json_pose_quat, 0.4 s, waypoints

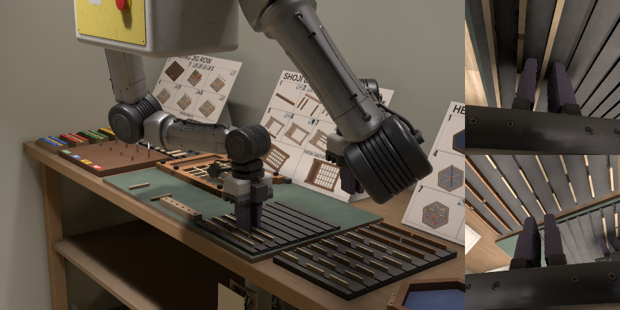R 305 -220 155, 0 1 -100, -96 27 0, 9. L 213 -8 38, 1 0 -100, 100 0 1, 17. Base. Camera -652 -1125 581, 57 78 -27, 80 -59 -1
{"right": {"position": [0.305, -0.220, 0.155], "rotation": [0.003, -0.606, 0.795, 0.001], "gripper": 0.009}, "left": {"position": [0.213, -0.008, 0.038], "rotation": [0.002, 0.709, 0.706, 0.002], "gripper": 0.017}, "base": [0.000, 0.000, 0.000]}

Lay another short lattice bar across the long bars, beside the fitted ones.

{"left": {"position": [0.213, -0.008, 0.037], "gripper": 0.000}}
